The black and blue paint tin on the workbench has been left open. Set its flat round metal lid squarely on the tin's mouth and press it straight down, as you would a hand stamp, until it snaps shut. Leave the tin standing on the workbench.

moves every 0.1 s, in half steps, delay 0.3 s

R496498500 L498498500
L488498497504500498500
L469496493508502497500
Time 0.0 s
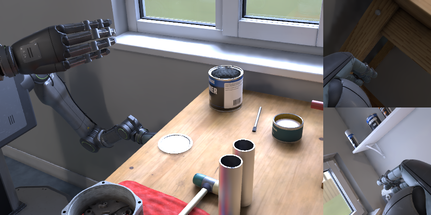C529 R451561452559518579579464450114t518487647i525624648m505625649r485625645l467623622e368642413 L490704519523528407403505477114t518513647i525376648m505376649r485375645l467377622e399736614

L440494485515504493500
L414494480521504490500
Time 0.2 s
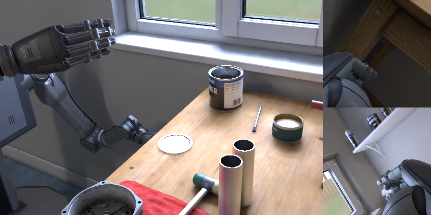C529 R451561452559518579579464450114t518487647i525624648m505625649r485625645l467623622e368642413 L490704519523528407403505477114t518513647i525376648m505376649r485375645l467377622e399736614

R498498500 L397494475527506488500
L393494472527506490500
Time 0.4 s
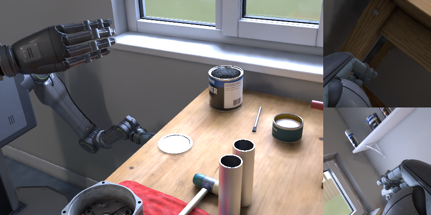C529 R451561452559518579579464450114t518487647i525624648m505625649r485625645l467623622e368642412 L487704518523530407403507478114t518513647i525376648m505375649r485375645l467377622e398737613

R498498500 L405494474525506490500
L426494481519506492500
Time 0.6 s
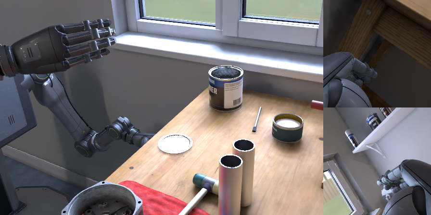C529 R451561452559518579579464450114t518487647i525624648m505625649r485625645l467623622e368642412 L480704517523536410403512480114t518513647i525376648m505375649r485375645l467377622e393739609

L453496488
L477498494506504497500
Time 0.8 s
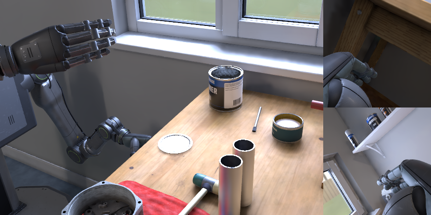C529 R451561452559518579579464450114t518487647i525624648m505625649r485625645l467623622e368642413 L470704514523543413403517482114t518513647i525376648m505375649r485375645l467377622e386743602

L492498499502502500500
hold
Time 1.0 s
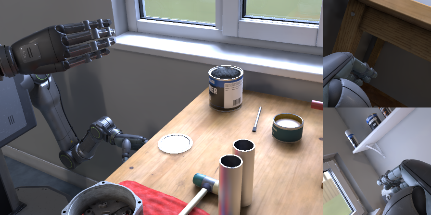C529 R451561451559517579579464450114t518487647i525624648m505625649r485625645l467623622e368642413 L464704513523547415403520485114t518513647i525376648m505375649r485375645l467377622e378744595

hold
hold
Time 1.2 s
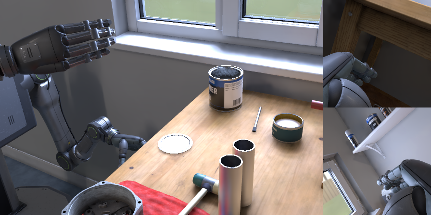C529 R451561451559518579579464450114t518487647i525624648m505625649r485625645l467623622e368642413 L462704512523548415403521486114t518513647i525376648m505375649r485375645l467377622e376745592

hold
hold
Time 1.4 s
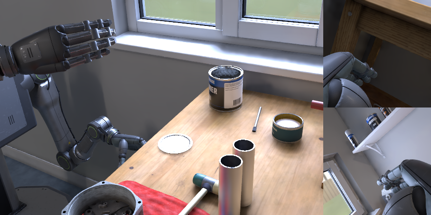C529 R451561451559518579579464450114t518487647i525624648m505625649r485625645l467623622e368642413 L462704513523548415403521486114t518513647i525376648m505375649r485375645l467377622e376745592

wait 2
L498496500
R498488500e500494502 L498488500e502490498
